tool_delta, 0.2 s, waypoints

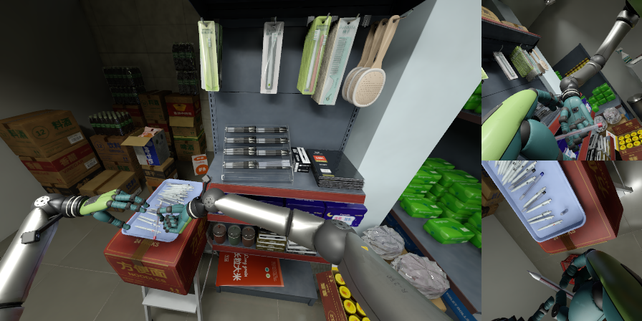R -285 458 371, -99 -8 -14, -10 98 18, 0, tips 18 36 106, 19 55 108, 7 45 63, -10 43 56, -22 41 51. L -331 425 341, 72 69 6, -69 72 -11, 91, tips 15 5 125, 24 -99 126, 6 -103 125, -10 -40 66, -22 -39 59. Camera 1473, 0 54 84, 100 0 0

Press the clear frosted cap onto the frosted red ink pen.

R494511490500498475501t501505498i501496498m500500500r500500500l500500500 L477515509483496493489t500493500i500507500m500507500r500500500l500500500
